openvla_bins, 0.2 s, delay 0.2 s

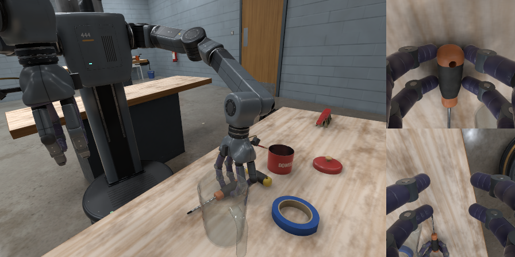R -269 43 431, 8 92 39, -50 -30 81, 48, tips 22 -33 176, 22 33 176, -22 33 176, -22 -34 176. L 131 187 632, -1 94 34, 50 30 -81, 29, tips 22 24 176, 22 -25 176, -22 -25 176, -22 25 176. Camera 454, -8 -91 -40

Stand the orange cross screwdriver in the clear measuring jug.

128 128 128 128 128 128 80 128 128 128 128 128 128 128 128 128 128 128 128 128 128 128 128 128 128 8 128 119 123 128 141 121 128 141 121 128 115 121
